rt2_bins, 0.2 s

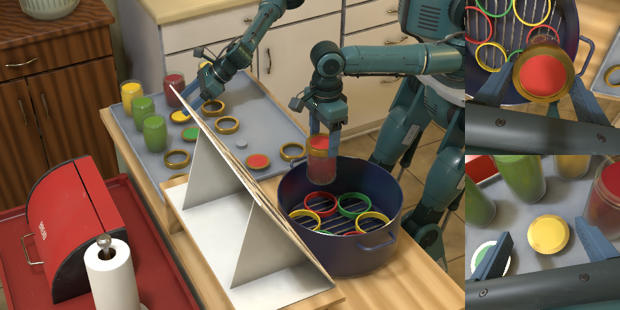R 738 -206 65, 74 -23 -64, -29 -96 1, 80. L 601 325 218, 1 1 -100, -1 -100 -1, 71. Base. Camera 1271 1411 1141, -31 -74 -60, -91 41 -5

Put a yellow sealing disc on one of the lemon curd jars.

0 128 128 128 128 128 128 71 128 128 104 128 126 128 121 128 128 128
